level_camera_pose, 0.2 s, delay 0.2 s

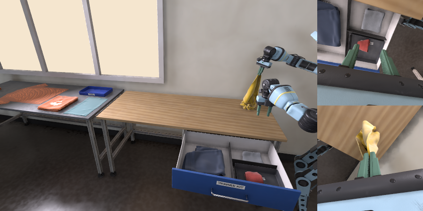R 899 490 1608, -16 98 11, -54 -18 82, 3. L 682 605 1070, 0 100 -1, 97 0 -25, 50. Base. Camera 1031, -1 44 90, 100 3 0
R725622652484598511446482582003 L671651518500600499597500475050 B500500500

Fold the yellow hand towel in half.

R721610640479597515433475570001
